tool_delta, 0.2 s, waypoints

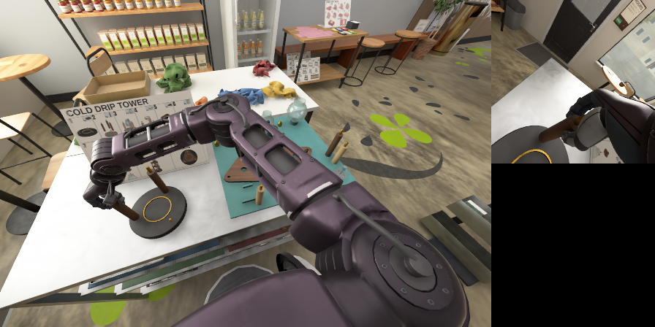R -374 439 201, 1 100 1, -99 1 -15, 19, tips 11 23 104, 20 54 105, 5 54 105, -8 34 52, -17 33 47. Base. Head -28 52. Camera 1395, 0 78 62, 100 0 0

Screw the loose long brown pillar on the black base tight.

R501501499500501592486t503512497i499492498m500494498r500500499l500500498 B500500500
